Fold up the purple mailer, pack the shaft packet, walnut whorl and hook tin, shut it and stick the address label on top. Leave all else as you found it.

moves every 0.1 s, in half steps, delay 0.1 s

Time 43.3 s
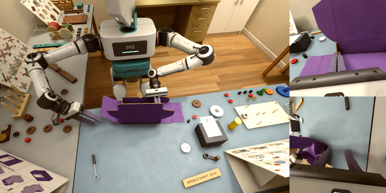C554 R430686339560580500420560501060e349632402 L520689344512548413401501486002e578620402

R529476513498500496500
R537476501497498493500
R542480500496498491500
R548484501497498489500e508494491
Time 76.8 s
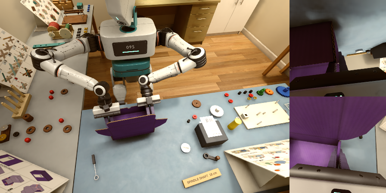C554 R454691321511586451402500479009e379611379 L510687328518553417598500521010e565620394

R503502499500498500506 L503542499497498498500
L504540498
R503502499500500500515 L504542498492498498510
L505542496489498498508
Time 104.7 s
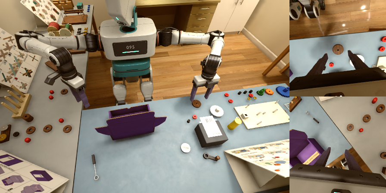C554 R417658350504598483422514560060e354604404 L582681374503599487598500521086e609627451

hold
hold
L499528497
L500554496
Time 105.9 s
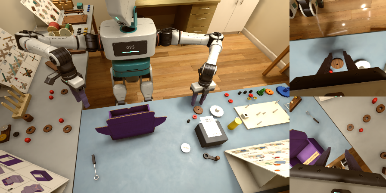C554 R417658350504598483422514560060e354604404 L582695373503599486598500520046e609630452

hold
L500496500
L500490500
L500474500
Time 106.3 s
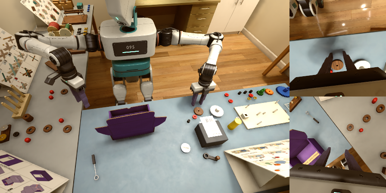C554 R417658350504598483422514560060e354604404 L582695373503599486598500520042e609630452

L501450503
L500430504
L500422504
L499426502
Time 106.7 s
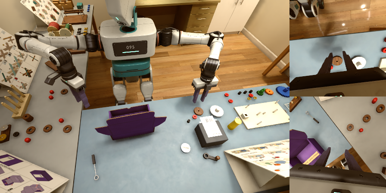C554 R417658350504598483422514560060e354604404 L582684374503599486598500520042e609628452

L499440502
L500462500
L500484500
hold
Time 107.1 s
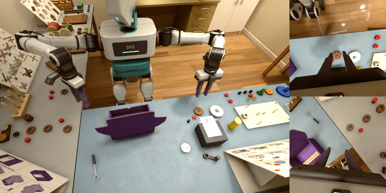C554 R417658350504598483422514560060e354604404 L582671374503599486598500520042e609626450

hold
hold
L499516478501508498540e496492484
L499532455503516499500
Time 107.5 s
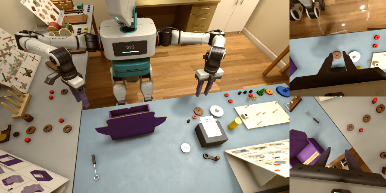C554 R417658350504598483421514560060e354604404 L582671373503599486598500520042e609625450

L500538446502518501500
L500538451500518500500
L501530461498514499500
L500522469498510499500
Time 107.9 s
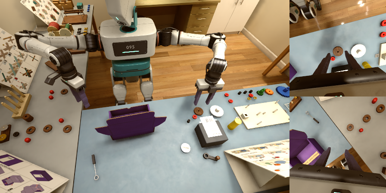C554 R417658350504598483422514560060e354604404 L582679362501599487600500506071e607625441

L500512484
hold
hold
hold
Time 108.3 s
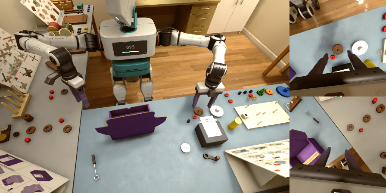C554 R417658350504598483421514560060e354604404 L582681359501599487600499503082e606626438

hold
L501528498499500502500
L503552495
L502556497
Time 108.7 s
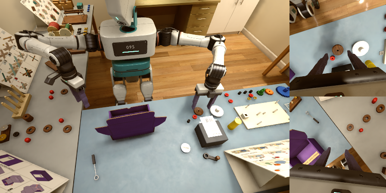C554 R417658350504598483422514560060e354604404 L582686359500599486600500503082e606627439

L499544497500502500464
L498530499
L500520500
hold
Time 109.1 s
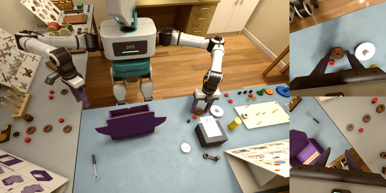C554 R417658350504598483422514560060e354604404 L582694359500599486600500502061e606629439

hold
L500504500500500500490
L500504500500500500490
hold
L500498500
L500486500
L501460503
L499438506
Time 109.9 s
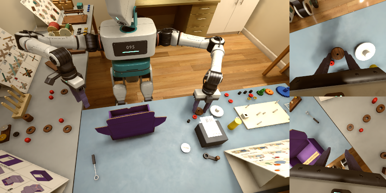C554 R417658350504598483422514560060e354604404 L582693359500599486600500502055e606629439

L492424505e497470498
L488420504e495472492
L486430503e495480490
L487452502e495484490
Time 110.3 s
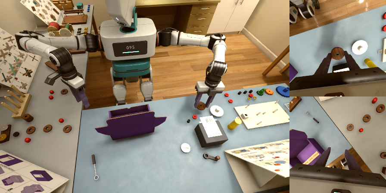C554 R417658350504598483421514560060e354604404 L581677360500599486600500502055e606625439

L493476500e498492496
hold
L500500500
hold
